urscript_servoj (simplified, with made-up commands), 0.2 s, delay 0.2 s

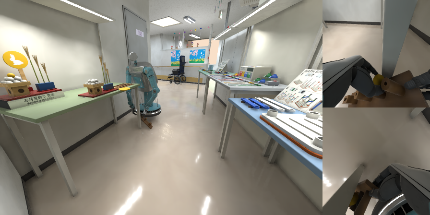R joints 46 -8 -82 31 58 -38 108, 331 85 230, -35 78 -52, 12 -51 -85, 7, tips 14 32 125, 20 53 126, 4 55 125. L joints 19 26 -74 64 119 45 3, 318 171 219, 26 -51 -82, -70 -68 20, 18, tips 15 -24 124, 15 -70 125, 6 -44 63. Torso joints 22. Base. Camera 1389 1541 1036, -70 -62 -37, -66 75 -1
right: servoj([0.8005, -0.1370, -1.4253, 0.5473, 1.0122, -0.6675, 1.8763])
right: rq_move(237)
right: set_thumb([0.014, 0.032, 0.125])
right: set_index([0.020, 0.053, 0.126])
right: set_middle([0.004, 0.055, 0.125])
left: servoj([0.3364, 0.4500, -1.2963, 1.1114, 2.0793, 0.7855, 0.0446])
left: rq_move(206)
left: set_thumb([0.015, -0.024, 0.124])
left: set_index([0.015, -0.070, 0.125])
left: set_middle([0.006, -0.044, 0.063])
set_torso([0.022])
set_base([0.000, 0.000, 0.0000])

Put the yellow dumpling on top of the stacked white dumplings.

right: servoj([0.7996, -0.1317, -1.4203, 0.5530, 1.0228, -0.6679, 1.8637])
right: rq_move(255)
right: set_thumb([0.019, 0.067, 0.109])
right: set_index([0.019, 0.032, 0.116])
right: set_middle([0.005, 0.044, 0.121])
left: servoj([0.3192, 0.4929, -1.2886, 1.1855, 2.0997, 0.8008, 0.0109])
left: rq_move(246)
left: set_thumb([0.016, -0.033, 0.122])
left: set_index([0.016, -0.060, 0.123])
